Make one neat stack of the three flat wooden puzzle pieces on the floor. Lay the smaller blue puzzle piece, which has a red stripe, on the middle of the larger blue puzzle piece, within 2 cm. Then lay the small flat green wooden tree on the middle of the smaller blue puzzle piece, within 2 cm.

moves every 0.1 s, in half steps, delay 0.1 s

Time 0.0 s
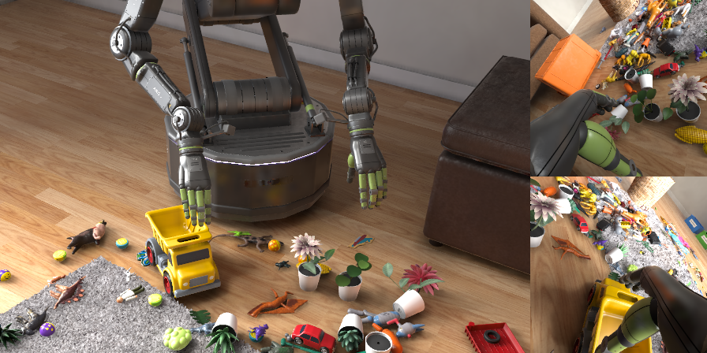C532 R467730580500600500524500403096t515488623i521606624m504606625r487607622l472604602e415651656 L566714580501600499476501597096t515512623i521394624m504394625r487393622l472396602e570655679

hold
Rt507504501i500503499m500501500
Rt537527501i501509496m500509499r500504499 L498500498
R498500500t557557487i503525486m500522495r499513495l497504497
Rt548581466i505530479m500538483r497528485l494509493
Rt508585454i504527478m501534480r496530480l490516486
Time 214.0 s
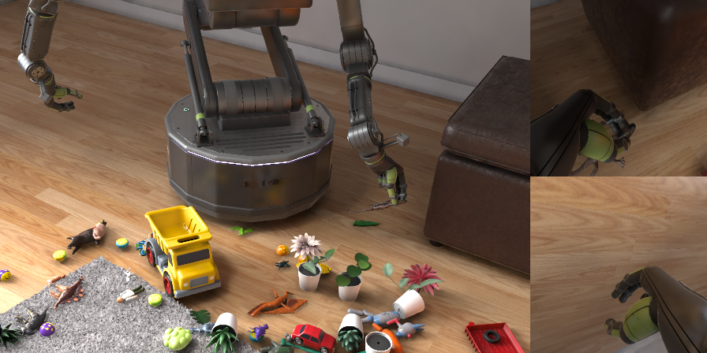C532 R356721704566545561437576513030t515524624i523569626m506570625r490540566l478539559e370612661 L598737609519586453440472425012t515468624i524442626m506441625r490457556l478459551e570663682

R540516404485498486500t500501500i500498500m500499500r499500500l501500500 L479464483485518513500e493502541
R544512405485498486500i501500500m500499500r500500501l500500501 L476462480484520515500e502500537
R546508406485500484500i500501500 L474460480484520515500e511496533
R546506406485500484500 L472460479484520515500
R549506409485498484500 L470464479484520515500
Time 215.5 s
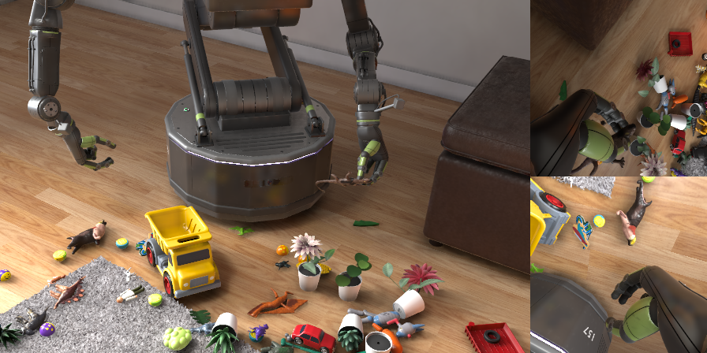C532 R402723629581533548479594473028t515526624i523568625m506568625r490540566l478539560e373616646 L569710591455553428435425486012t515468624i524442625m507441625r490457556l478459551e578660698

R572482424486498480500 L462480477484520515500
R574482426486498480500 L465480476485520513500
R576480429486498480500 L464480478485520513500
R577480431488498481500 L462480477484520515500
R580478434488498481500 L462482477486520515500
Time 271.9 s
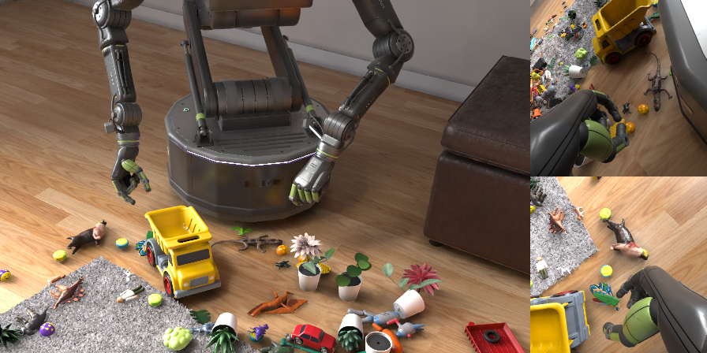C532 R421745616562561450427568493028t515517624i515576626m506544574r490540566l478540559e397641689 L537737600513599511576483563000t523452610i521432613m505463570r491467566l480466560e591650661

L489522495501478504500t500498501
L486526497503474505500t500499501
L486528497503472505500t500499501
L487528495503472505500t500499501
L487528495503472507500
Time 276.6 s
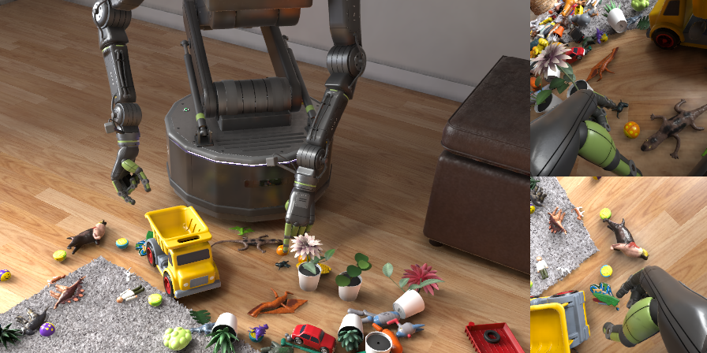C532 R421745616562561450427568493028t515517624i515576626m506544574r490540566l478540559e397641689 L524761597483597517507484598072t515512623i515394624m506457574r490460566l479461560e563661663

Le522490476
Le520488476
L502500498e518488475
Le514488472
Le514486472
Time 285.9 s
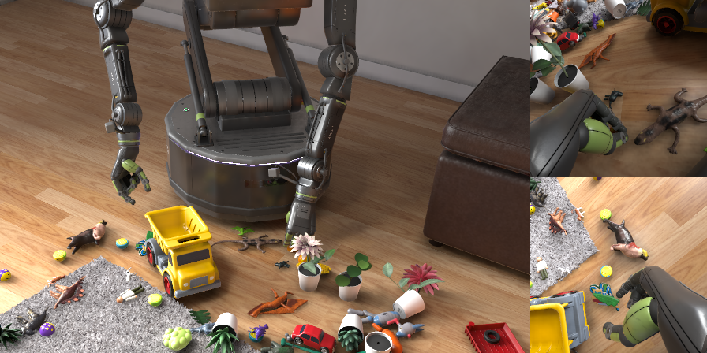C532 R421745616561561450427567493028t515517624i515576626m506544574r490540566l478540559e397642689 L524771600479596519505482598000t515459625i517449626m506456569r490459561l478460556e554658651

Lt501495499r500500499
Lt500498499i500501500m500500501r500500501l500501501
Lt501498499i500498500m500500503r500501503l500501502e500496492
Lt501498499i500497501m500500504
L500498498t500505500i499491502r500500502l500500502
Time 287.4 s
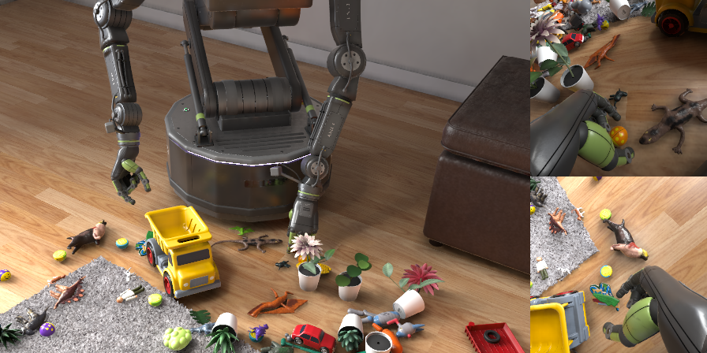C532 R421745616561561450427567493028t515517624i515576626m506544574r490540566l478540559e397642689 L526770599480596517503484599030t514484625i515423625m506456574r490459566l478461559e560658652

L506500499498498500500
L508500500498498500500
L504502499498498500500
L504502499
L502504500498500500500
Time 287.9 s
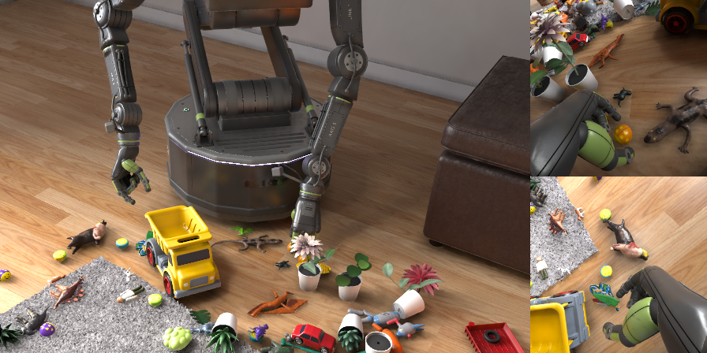C532 R421745616561561450427567493028t515517624i515576626m506544574r490540566l478540559e397642689 L528770599481597514502486599030t514484625i515423625m506456574r490459566l478461559e560658653

L502506498
L500508500
L500506498
L500506498
L501506496
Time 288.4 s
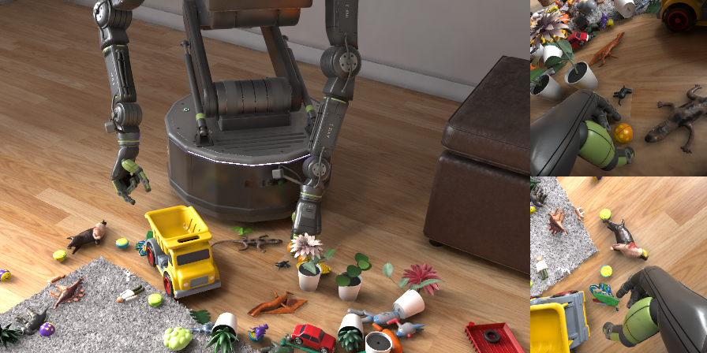C532 R421745616561561450427567493028t515517624i515576626m506544574r490540566l478540559e397642689 L528772599481597513502487599030t514484625i515423625m506456574r490459566l478461559e554659653

L500506500
L499504504
L500500500
hold
Li500499500
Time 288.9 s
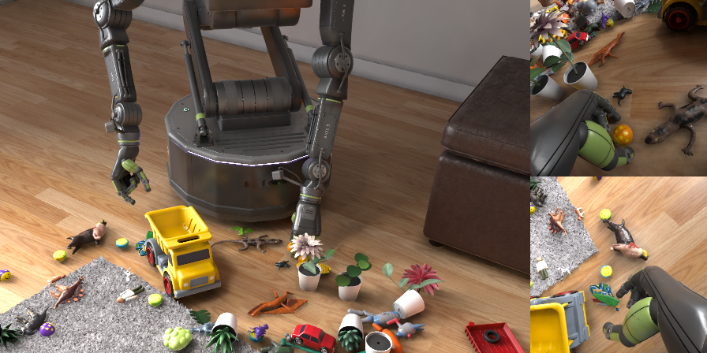C532 R421745616561561450427567493028t515517624i515576626m506544574r490540566l478540559e397642689 L528773598481597513502487599029t514484625i515423625m506456574r490459566l478461559e551658652

L500500502
hold
hold
L503500503t501496500i500503500
L507500504t501495500i500505500
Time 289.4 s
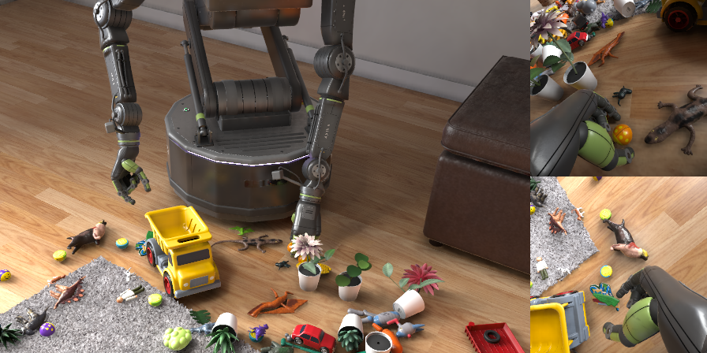C532 R421745616561561450427567493028t515517624i515576626m506544574r490540566l478540559e397642689 L528773599481597513502487599030t515484625i515422625m506456574r490459566l478461559e553659653

L506500501t500495500
Lt500495500i500505500
Lt500495500i500505500
L500502500t500495500i500505500
Lt500495500i500505500
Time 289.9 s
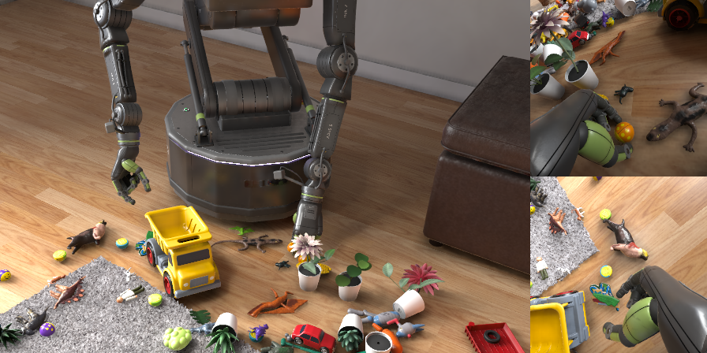C532 R421745616561561450427567493028t515517624i515576626m506544574r490540566l478540559e397642689 L529773599481597513502487599018t515476625i515430625m506456574r490459566l478461559e553659653

Lt500495500i500505500
Lt500496499i500504499m500500499r500500499
L500502500t500494498i500505498m500500497r500500497l501500498
hold
Lt500492498i501507499m500500497r500500497l501500497
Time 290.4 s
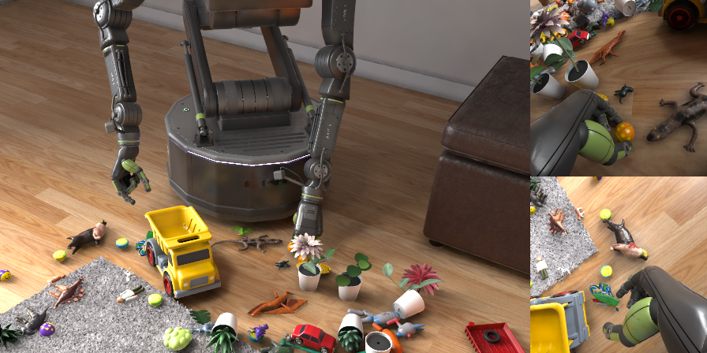C532 R421745616561561450427567493028t515517624i515576626m506544574r490540566l478540559e397642689 L529773599481597513502487599015t515474624i515432625m506456572r490459564l479461558e551658653

Lm500500497r500500497
L500500500m500500497r500500497l500500498
hold
Lm500500497r500499498l500499498
hold
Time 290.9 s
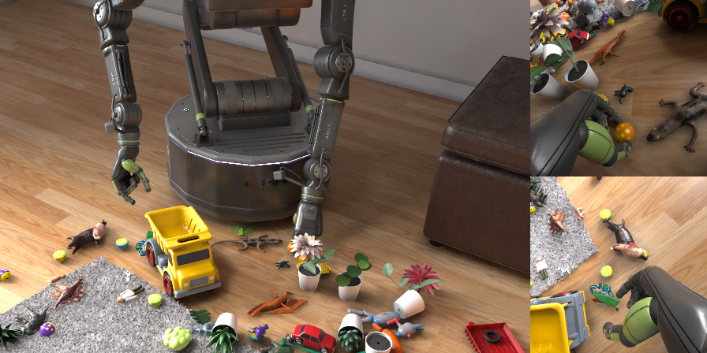C532 R421745616561561450427567493028t515517624i515576626m506544574r490540566l478540559e397642689 L529773599481597513502487599015t515474624i515432625m506456568r490460560l479460555e552659653

hold
L498486483
L496480491504500499500
L496486509509498498500
L495488513510498500500
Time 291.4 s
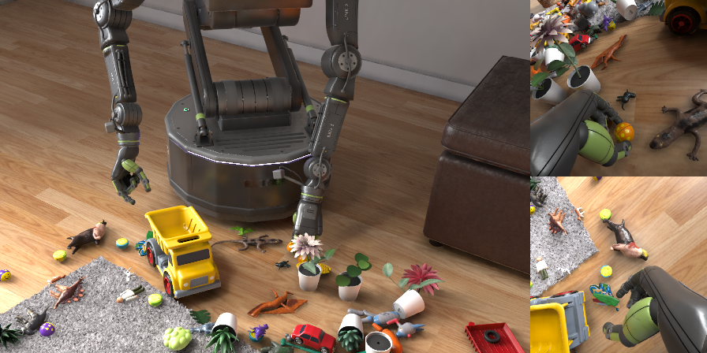C532 R421745616561561450427567493028t515517624i515576626m506544574r490540566l478540559e397642689 L529770598482597515501485599015t515474624i515432626m506456566r490459559l479460554e560657651

L487488505510500500500
L481494504513500499500
L475496503512500501500
L475498501513500499500
L471500502513498499500
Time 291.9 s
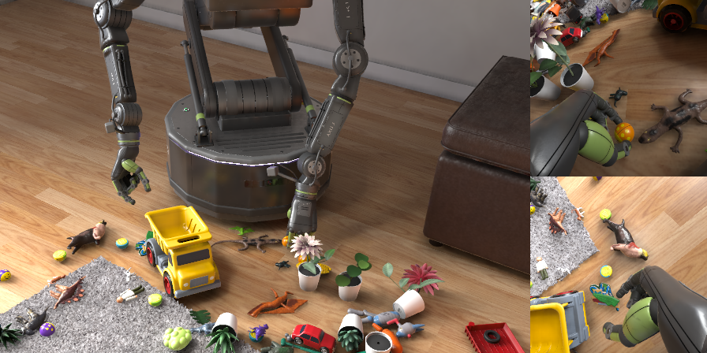C532 R421745616561561450427567493028t515517624i515576626m506544574r490540566l478540559e397642689 L524768600482595525500474597015t515474624i515432626m506456566r490459559l479460554e559654644

L471500500511498498500
L477502503511498498500
L479500501510500500500
L485502501t502493499
L491504502
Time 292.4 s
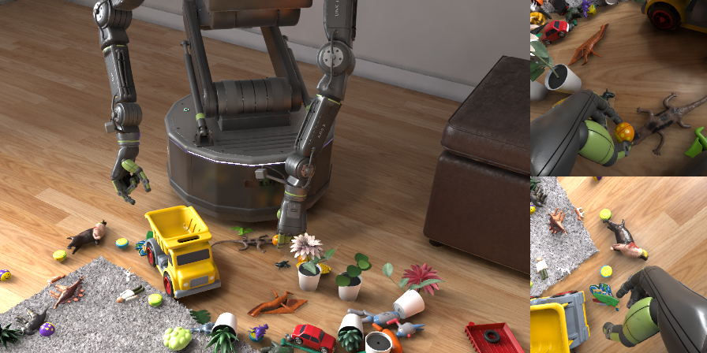C532 R421745616561561450427567493028t515517624i515576626m506544574r490540566l478540559e397642689 L517768601483592534500465594015t515473624i515432626m506456566r490459559l479460554e549653642

L494504501
L496506499
L498504500
L500502502
hold
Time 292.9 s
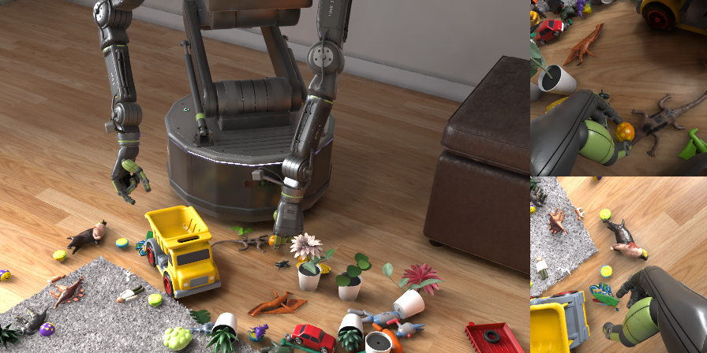C532 R421745616561561450427567493028t515517624i515576626m506544574r490540566l478540559e397642689 L516770601483592534500465594015t516473624i515432626m506456566r490459559l479460554e545654644

hold
Rt500495500i500504500 Lt500495499i501506499
Rt500483500i500516500 L500502500t500498500i500502500
Rt500483500i500517500 Lt500501500i500499500
Lt500503500i500497500
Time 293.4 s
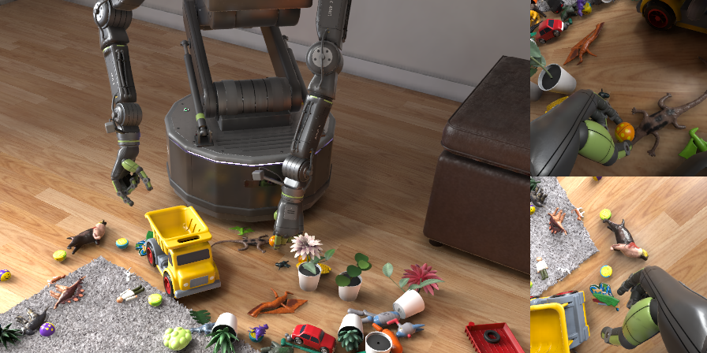C532 R421745616561561450427567493048t515504625i515590626m506544574r490540566l478540559e397642689 L516770602483592534499465594016t516474625i515431626m506456566r490459559l479460554e544654645

L500500498t500505500i500495500
Lt500514500i500487500m500500503r500500502l500500502
Lt500512500i500490500m500500506r500500503l501502503
Lm500500506r500500504l501502503
Lm500500504l500501503
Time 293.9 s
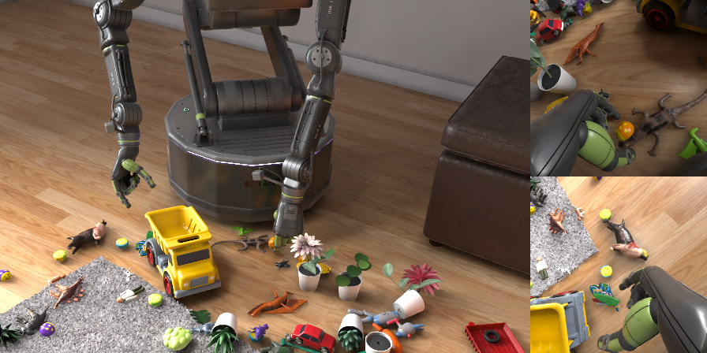C532 R421745616561561450427567493055t515499624i515594626m506544574r490540566l478540559e397642689 L516770602483592534499465594035t516488625i515419626m506456571r490459562l479461556e544654645

Lm500500502r500500502l500500502
Lr500500502
L500498498m500500501l500500501
L497490493r500501501l500500501
L502484498r500501501
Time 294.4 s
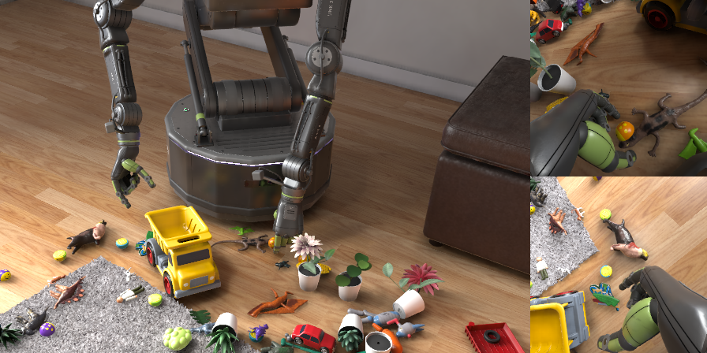C532 R421745616561561450427567493055t515499624i515594626m506544574r490540566l478540559e397642689 L516769601483592534500465594036t516489625i515418626m506457574r490459565l479461559e546653643

L505480503
L506474501502498500500
R500498500 L504466499
R498486502 L509462498500500500500
R495468505 L511462496498500502500
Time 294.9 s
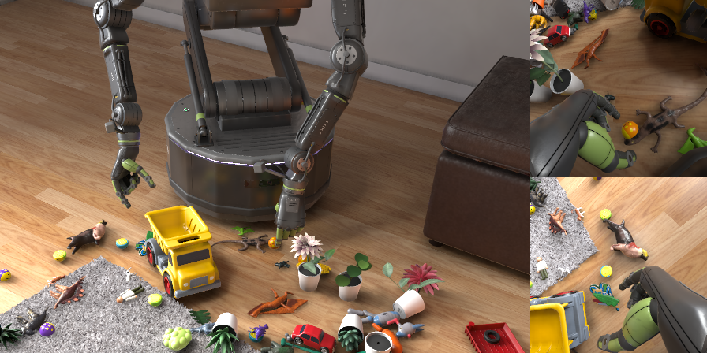C532 R420744616561561450427567493055t515499624i515594626m506544574r490540566l478540559e397641690 L518761601483592534499465594036t516489625i515418626m506457574r490460566l479461559e563649638

R494460507 L517456498496502501500
R492458506 L526448496492504500500
R492456506 L532442495487506501500
R492458506 L532440495487506501500e573468504
R492460506 L528448496491504502500e557470501
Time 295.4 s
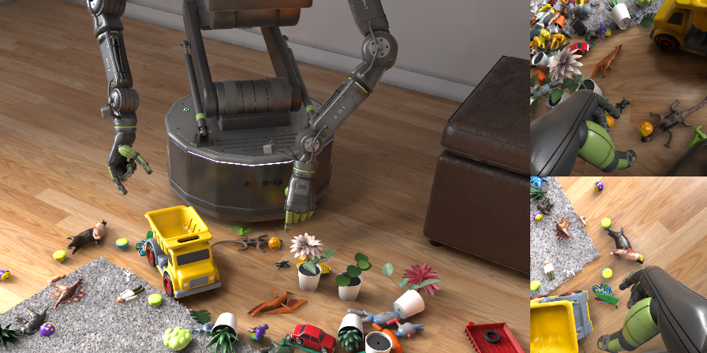C532 R418733618561562450426567493055t515499624i515594626m506544574r490540566l478540559e391633694 L525746599484595526502474597036t516489625i515418626m506457574r490460566l479461559e582642638

R492462506 L521464499494502501500
R497474505 L513480499
L504492499
hold
hold
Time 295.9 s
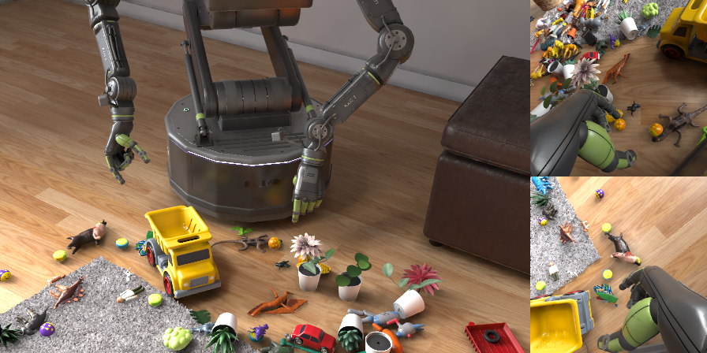C532 R417728619561561450427567493055t515499624i515594626m506544574r490540566l478540559e389629696 L528741598484596523503477597036t516489625i515418626m506457574r490460566l479461559e588640639

hold
hold
hold
R502498498
hold
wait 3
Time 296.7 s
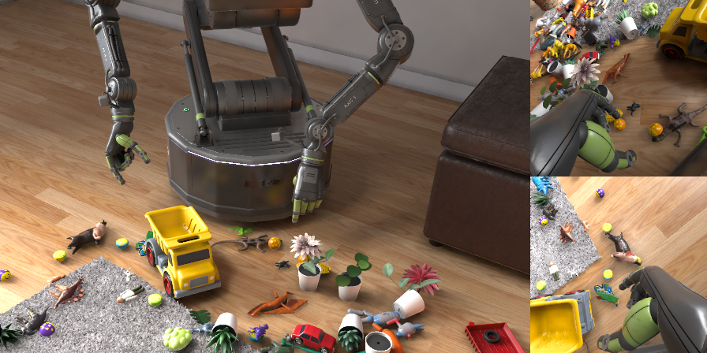C532 R418727619561561450427568493055t515499624i515594626m506544574r490540566l478540559e389629696 L528741598484596523503477597036t516489625i515418626m506457574r490460566l479461559e587640639

hold
hold
hold
hold
hold
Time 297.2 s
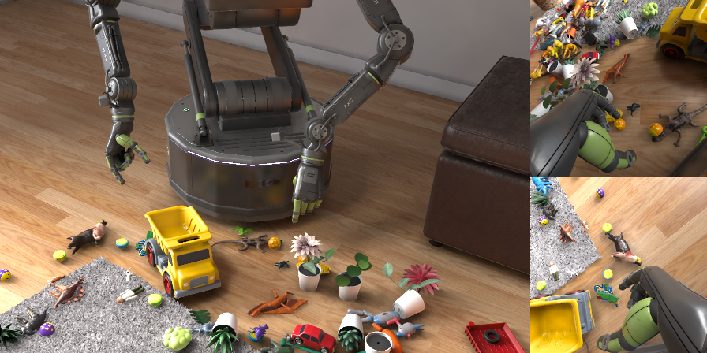C532 R418727619561561450427568493055t515499624i515594626m506544574r490540566l478540559e389629696 L528741598484596523503477597036t516489625i515418626m506457574r490460566l479461559e587640639

done
